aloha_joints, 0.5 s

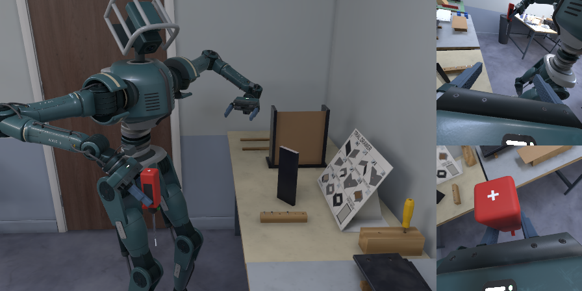R joints 89 110 -101 128 85 -34 -2, 391 -398 290, 68 25 -69, 34 -94 -1, 42. L joints 63 105 -88 111 -15 72 -111, 287 323 325, 8 -95 -31, -100 -9 0, 110. Torso joints 475. Base. Camera 1062 -1132 829, -48 80 -36, 86 52 -1
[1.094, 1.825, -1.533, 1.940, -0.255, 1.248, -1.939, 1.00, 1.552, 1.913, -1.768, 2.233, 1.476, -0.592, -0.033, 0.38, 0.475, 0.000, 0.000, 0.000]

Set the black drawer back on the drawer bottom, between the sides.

[1.094, 1.822, -1.532, 1.937, -0.255, 1.250, -1.939, 1.00, 1.553, 1.914, -1.767, 2.234, 1.475, -0.591, -0.032, 0.29, 0.475, -0.032, -0.033, 0.170]
